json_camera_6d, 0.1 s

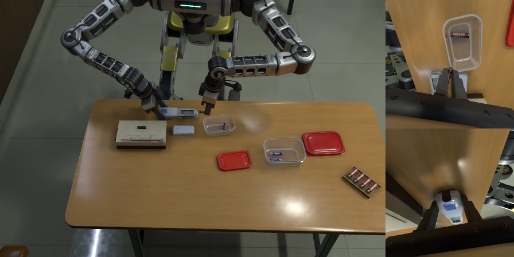R -111 -63 1632, 48 56 67, 1 -77 64, 48. L 56 -67 1556, -13 65 75, -26 71 -66, 9. Base. Camera 1755, -1 -64 -77
{"right": {"position": [-0.111, -0.063, 1.632], "rotation": [-0.875, 0.303, 0.377, 0.008, -0.770, 0.638], "gripper": 0.048}, "left": {"position": [0.056, -0.067, 1.556], "rotation": [0.956, 0.283, -0.079, -0.263, 0.705, -0.658], "gripper": 0.009}, "base": [0.000, 0.000, 0.000]}

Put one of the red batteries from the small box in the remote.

{"right": {"position": [-0.111, -0.062, 1.632], "rotation": [-0.876, 0.302, 0.375, 0.009, -0.769, 0.640], "gripper": 0.038}, "left": {"position": [0.020, -0.084, 1.583], "rotation": [0.991, 0.127, -0.043, -0.124, 0.753, -0.646], "gripper": 0.000}, "base": [0.000, 0.000, 0.000]}
